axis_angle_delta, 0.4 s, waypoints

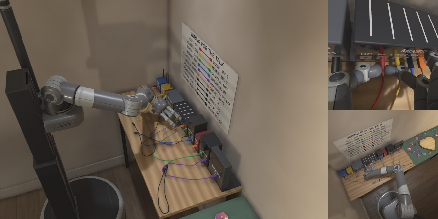R 741 78 43, 66 -29 -70, -12 -95 28, 3, tips 0 -15 159, 30 95 176, 0 12 162, -30 94 176. Base. Camera 155 -1349 1382, 26 72 -64, 94 -35 -1

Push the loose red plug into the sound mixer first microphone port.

position: -0.1 0.0 0.0; rotation: -0.27 0.57 0.78 0.3; gripper: 1.0; thumb: 0.0 -0.4 0.0; index: 0.0 -0.1 0.0; middle: 0.0 0.4 0.0; ring: 0.0 0.0 0.0
base: 0.0 0.0 0.0
